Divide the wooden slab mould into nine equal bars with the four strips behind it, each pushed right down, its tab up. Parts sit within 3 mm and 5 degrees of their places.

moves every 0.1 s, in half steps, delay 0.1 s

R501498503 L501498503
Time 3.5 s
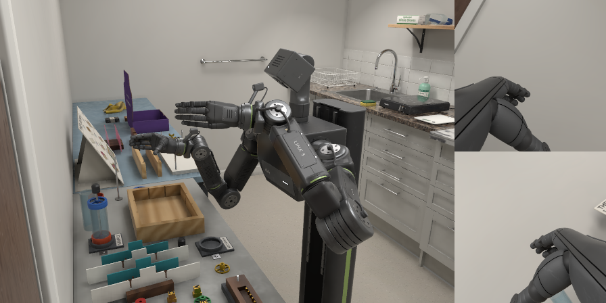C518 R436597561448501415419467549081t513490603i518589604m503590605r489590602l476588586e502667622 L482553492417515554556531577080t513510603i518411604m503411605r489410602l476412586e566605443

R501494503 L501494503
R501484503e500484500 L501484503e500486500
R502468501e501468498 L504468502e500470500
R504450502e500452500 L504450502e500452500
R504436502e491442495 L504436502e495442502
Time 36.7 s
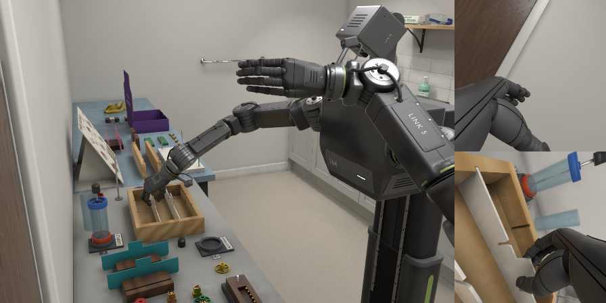C518 R440649568483589543411505455018t513524605i520555606m506554605r492534554l482533549e522585606 L518523434420515558560531574080t513510603i518411604m503411605r489410602l476412586e599575381

hold
Rr500499501
hold
R502496501
hold
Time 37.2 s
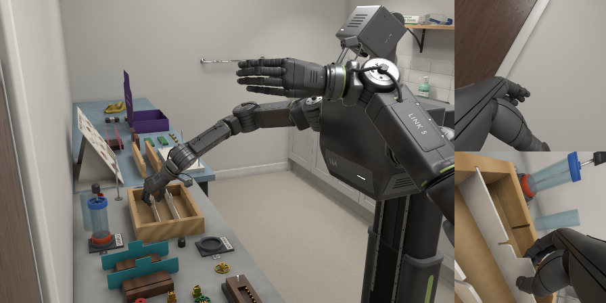C518 R440649568483589543411505455018t513524604i520554606m506555605r492534556l482533550e522585606 L518523434420515558560531574080t513510603i518411604m503411605r489410602l476412586e599575381

hold
hold
hold
R503470499
R502442492500496500500
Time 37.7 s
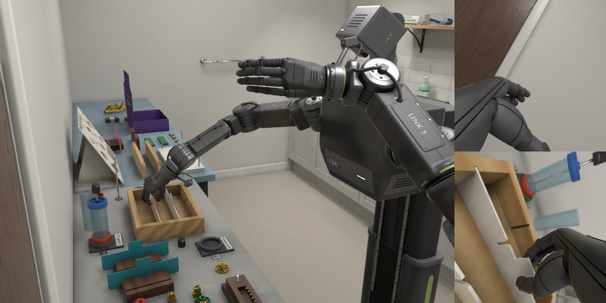C518 R440648568484589543411505455018t513524604i520554606m506555605r492533556l482533550e522584607 L518523434420515558560531574080t513510603i518411604m503411605r489410602l476412586e599575381

R504420463500478504500
R504420429501458507500
R504436404501442510500
R503454397501436510500e484490487
R503470397501432512500
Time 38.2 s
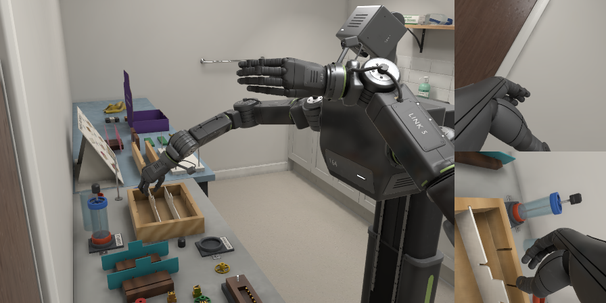C518 R439634554468587537426502432018t513524604i520554606m506555605r492533556l482533550e522581607 L518523434420515558560531574080t513510603i518411604m503411605r489410602l476412586e599575381

R503478402501432512500
R504484404501432512500
R502488408501432512500
R501492410501432512500
R501496410501432512500
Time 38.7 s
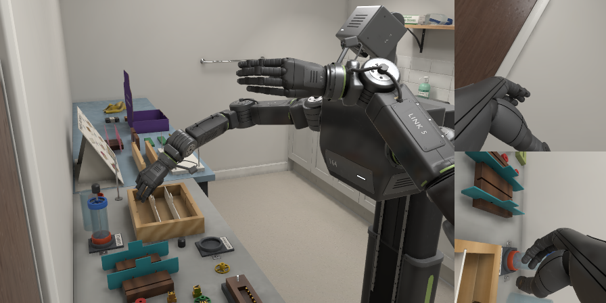C518 R439631536450584520462499407018t513524604i520554606m506555605r492533556l482533550e519581604 L518523434420515558560531574080t513510603i518411604m503411605r489410602l476412586e599575381

R501498410501432512500
R502502408501434512500
R500506404501434512500
R500512400501434512500
R501522402499438511500
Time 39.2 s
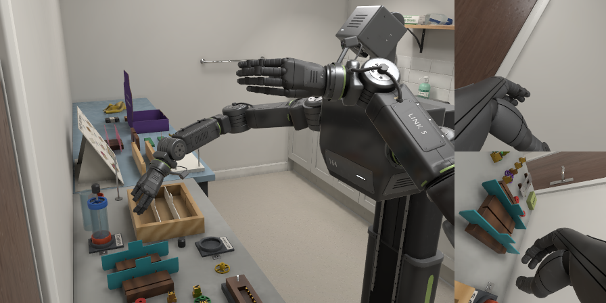C518 R438632516440580494509499400018t513524604i520554606m506555605r492533556l482533550e512583595 L518523434420515558560531574080t513510603i518411604m503411605r489410602l476412586e599575381

R500530407499444511500
R501542430498458508500
R502546454499470506500e486534442
R503536477
hold
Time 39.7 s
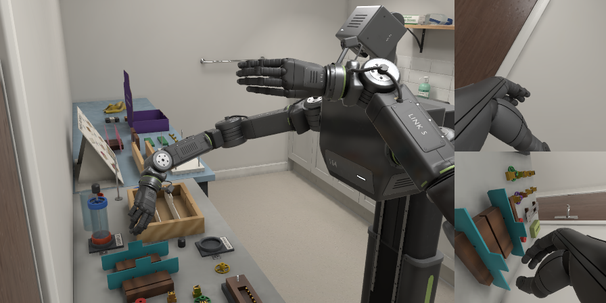C518 R438639500442577473541500409018t513524604i520554606m506555605r492533556l482533550e507591581 L518523434420515558560531574080t513510603i518411604m503411605r489410602l476412586e599575381

hold
R502500501
hold
hold
R502522501
R502544501
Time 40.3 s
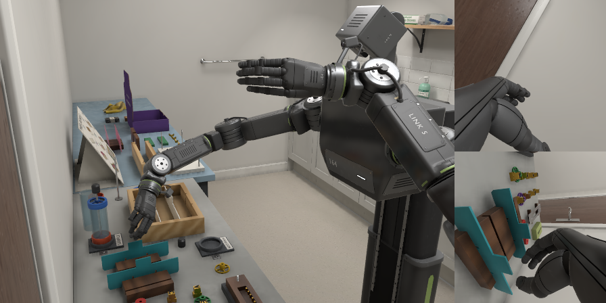C518 R438641499442576473542500409018t513524604i520554606m506555605r492533556l482533550e507592579 L518523434420515558560531574080t513510603i518411604m503411605r489410602l476412586e599575381

R502556501
R502552501
R504534502
hold
R504504502
